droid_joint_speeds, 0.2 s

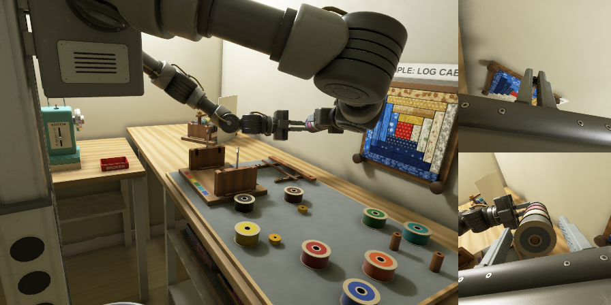R joints 71 46 -96 81 3 22 -107, 686 -183 1045, 49 84 -24, 86 -51 0, 76. L joints 57 4 -100 46 34 -10 5, 776 -30 982, 86 -50 0, 17 29 94, 8. Torso joints 827. Base. Camera -32 -771 1206, 51 80 -31, 85 -52 4

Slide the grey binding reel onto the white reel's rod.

[0.21, 0.31, -0.11, 0.35, -0.31, -0.10, 0.00, 0.31, 0.00, 0.01, 0.00, 0.03, 0.00, -0.02, -0.01, 1.00, 0.000, 0.000, 0.000, 0.00]
